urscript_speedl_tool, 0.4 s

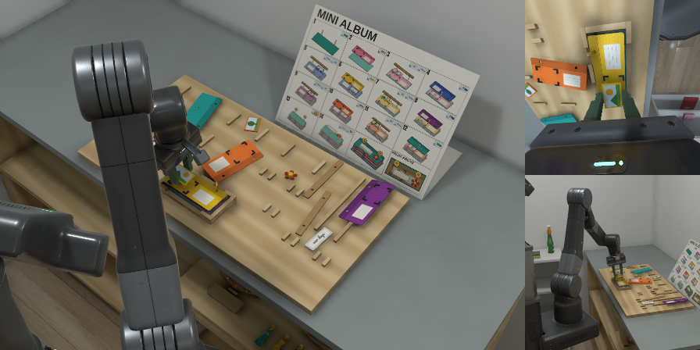R -181 1063 987, 2 98 18, -63 15 -76, 33. Camera 1145, 0 74 68, 100 0 0

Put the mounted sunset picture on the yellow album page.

speedl(in_tool([0.000, 0.003, 0.015, 0.00, 0.00, 0.00]), a=5)
rq_move(190)
